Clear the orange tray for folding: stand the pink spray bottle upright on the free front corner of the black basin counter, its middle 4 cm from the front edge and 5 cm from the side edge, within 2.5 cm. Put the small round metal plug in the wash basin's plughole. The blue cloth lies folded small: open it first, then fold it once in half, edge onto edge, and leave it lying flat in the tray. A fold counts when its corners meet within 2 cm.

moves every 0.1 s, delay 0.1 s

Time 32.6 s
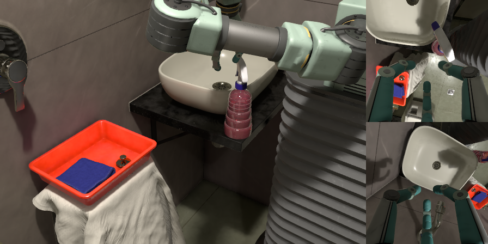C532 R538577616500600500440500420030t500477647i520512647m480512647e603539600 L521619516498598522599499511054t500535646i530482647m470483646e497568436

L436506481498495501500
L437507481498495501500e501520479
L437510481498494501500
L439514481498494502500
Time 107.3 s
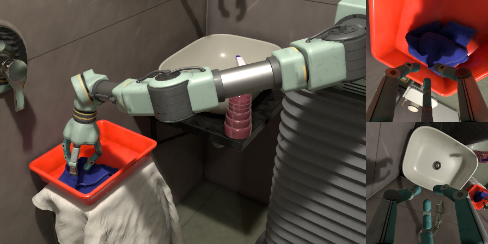C532 R538577616500600500440500420030t500477647i520512647m480512647e604539600 L428673474480597491588522542032t500524647i521488646m479488647e496600437

L515459521505500491500
L513467517504500492500
L509475513503500494500
L506485507
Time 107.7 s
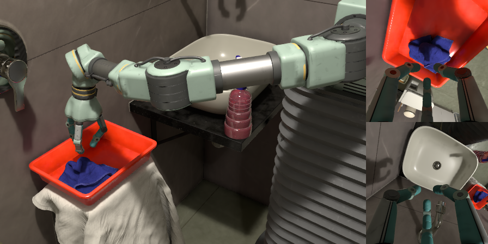C532 R538577616500600500440500420030t500477647i520512647m480512647e604539600 L432661480490599497590511543032t500524647i521488646m479488647e495595439

hold
hold
hold
L502499499500503500500t500495500i497502500m504502500
L502500499500507500500i496503500m505503500
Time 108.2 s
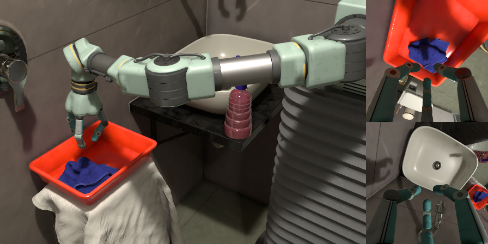C532 R538577616500600500440500420030t500477647i520512647m480512647e604539600 L433660481490599497590510542032t500524647i521488646m479488647e495594440

L502502497500512500500t500495500
L502503496500516500500t500495500i496503500m505503500
L502505495499519499500t500495500i496502500m505503500
L502505496499521499500t500495500i496502500m505503500
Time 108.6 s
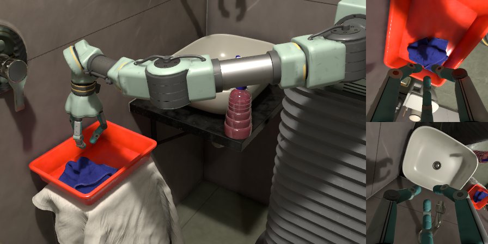C532 R538577616500600500440500420030t500477647i520512647m480512647e604539600 L433661480490600498595510529019t500517647i516491647m485491647e495596438

L503505496499522499500t500495500i496502500m505503500
L503505495499522499500t500495500i496503500m505503500
L503505495499522499500t500495500i496503500m505503500
L502504495499522500500t500495500i495503500m505503500
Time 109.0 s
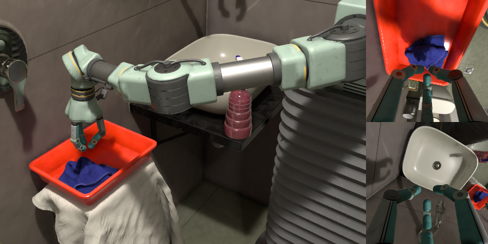C532 R538577616500600500440500420030t500477647i520512647m480512647e604539600 L433664479492600500600508503008t500511647i512493647m490495647e496598437

L502505495499522500500t500495500i495502500m505503500
L502505495499523499500t500495500i495502500
L502505495499523499500i495503500
L503505495499522499500t500495497i495503497m507504496
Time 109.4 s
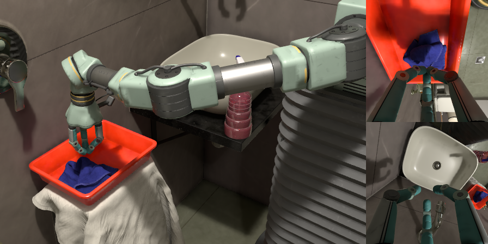C532 R538577616500600500440500420030t500477647i520512647m480512647e604539600 L433666477492600501597507476000t500507648i508495648m493496649e496600436

L503505496499522499500t500495497i495503497m506504496e500502504
L503505496499522499500
L502504496499522499500t500494498i494504497m507505496
L502505495499522500500
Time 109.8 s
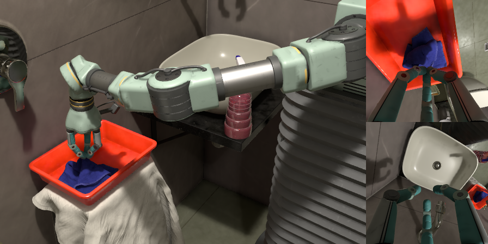C532 R538577616500600500440500420030t500477647i520512647m480512647e604539600 L434668475494600501587506451000t500507647i507496647m494496648e496600436

L502505495499522500500t500494497
L502505495499522499500t500495497i495503497m507504496
L502505495499522499500m506504496
L503505496499523499500i494504497
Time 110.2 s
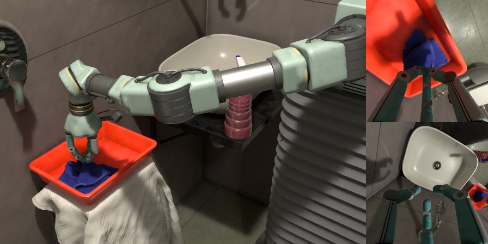C532 R538577616500600500440500420030t500477647i520512647m480512647e604539600 L434671473496600502571504430000t500506647i507496647m494496648e497602436

L503505495499523499500m507504496
L503504495499522499500
L502505496499522499500
L502505496499522500500m506504496
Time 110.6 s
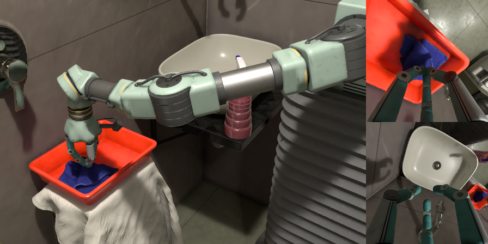C532 R538577616500600500440500420030t500477647i520512647m480512647e604539600 L434673472497600502550503413000t500506647i507496648m494496648e497604436

L502505496499522500500
L502504495499522500500
L503504495499522499500t500496497
L503505495499522499500i495503496
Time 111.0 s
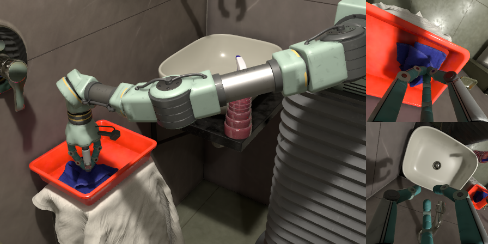C532 R538577616500600500440500420030t500477647i520512647m480512647e604539600 L434675470498600501525501403000t500506647i507496648m494496648e497605436

L503505495499521499500i495503497m506503497
L502504496499520499500
L502503497499516500500
L502502498500512500500
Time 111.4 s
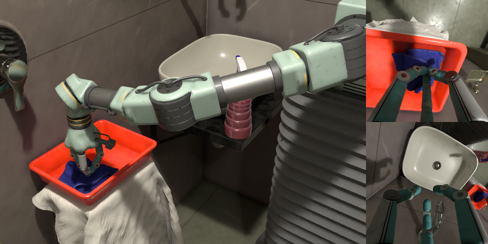C532 R538577616500600500440500420030t500477647i520512647m480512647e604539600 L435678469500600500500500400000t500507647i507496647m494496647e497607437

L502500499500507500500
L502499499
hold
hold
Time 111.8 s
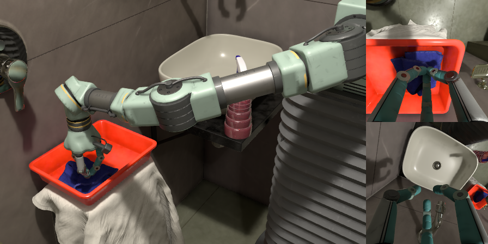C532 R538577616500600500440500420030t500477647i520512647m480512647e604539600 L435679468500600500491500400000t500507647i507496647m494496647e497607437

L506504497
L509510493
L510517491t500496498
L509519492
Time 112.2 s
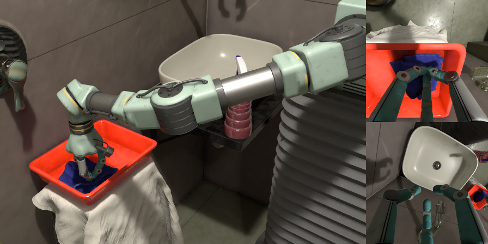C532 R538577616500600500440500420030t500477647i520512647m480512647e604539600 L437682467500600500492500400000t500507647i507496647m494496647e498609434

L507520494
L504517498
L500511502
L497505504
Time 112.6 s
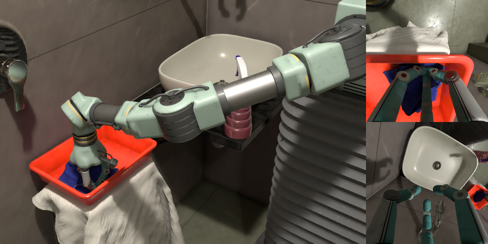C532 R538577616500600500440500420030t500477647i520512647m480512647e604539600 L438689466500600500492500400000t500507647i507496647m494496647e499612435

L496501505t500495498m507504497
L495499507t500484491i481511487m521512486
L494498507t500473482i469518472m533519470
L495498507t500468475i463521462m538522459
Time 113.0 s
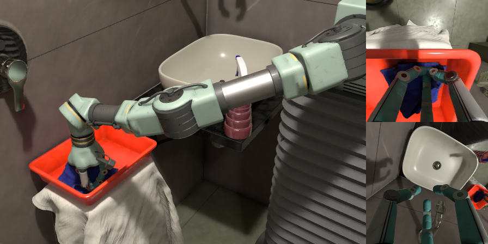C532 R538577616500600500440500420030t500477647i520512647m480512647e604539600 L435690468501600500492500400000t500505646i506497647m495496647e499613441

L497498504m538522460
Lt500469476
Lt500469477m538524460
hold
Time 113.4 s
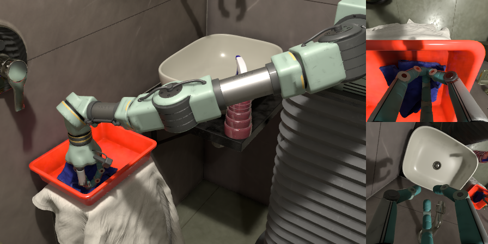C532 R538577616500600500440500420030t500477647i520512647m480512647e604539600 L434690468500600500492500400000t500504646i506496646m496496647e498613444

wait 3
L504498501
hold
Lt500469476
hold
